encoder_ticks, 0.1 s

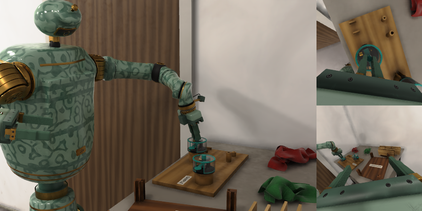R joints -43 36 69 140 -74 61 -59, 318 -367 319, 79 57 -20, 58 -81 -4, 110. L joints 87 52 -91 107 97 -106 -40, 508 301 122, 21 24 -95, 76 -66 0, 14. Torso joints 323. Base. Camera 891 -1030 544, -37 90 -20, 93 38 -2
1553,2457,2829,3637,1201,2745,1371,110,3033,2639,1014,3262,3146,839,1589,14,323,0,0,2048

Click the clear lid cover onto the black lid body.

1553,2458,2829,3637,1201,2745,1371,110,3029,2638,1014,3260,3140,842,1588,0,323,0,0,2048
